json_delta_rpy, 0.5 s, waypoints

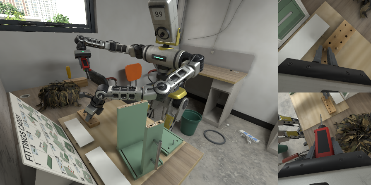R 402 -444 243, 15 53 -84, 96 -29 -1, 42. L 581 -98 50, 21 -43 -88, -90 -43 0, 17. Base. Camera 869 530 533, -67 -60 -43, -69 72 6

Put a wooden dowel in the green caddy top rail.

{"right": {"position": {"x": -0.2, "y": 0.0, "z": 0.9}, "rotation": {"roll": 0.1, "pitch": 0.0, "yaw": 0.0}, "grip": 0.29}, "left": {"position": {"x": 0.0, "y": 0.1, "z": 0.0}, "grip": 0.00}}
